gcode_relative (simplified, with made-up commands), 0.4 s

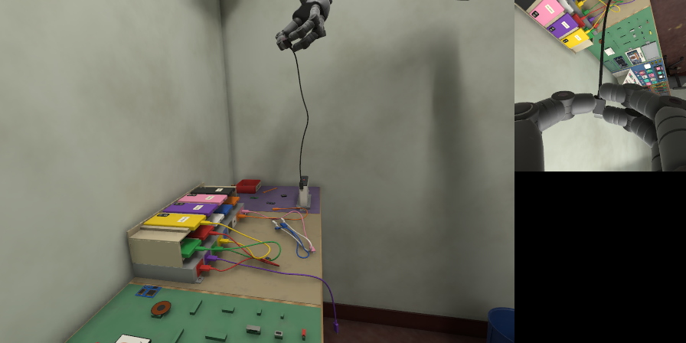R 777 -198 1369, 23 67 -71, -95 33 1, 5, tips 0 -17 160, 15 8 162, -15 14 161. Base. Camera 495 499 1200, 49 -84 -23, -87 -49 -5

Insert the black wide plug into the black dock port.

G91 G1 X0.0 Y0.0 Z0.0 A0.0 B0.0 C0.0 S0.0
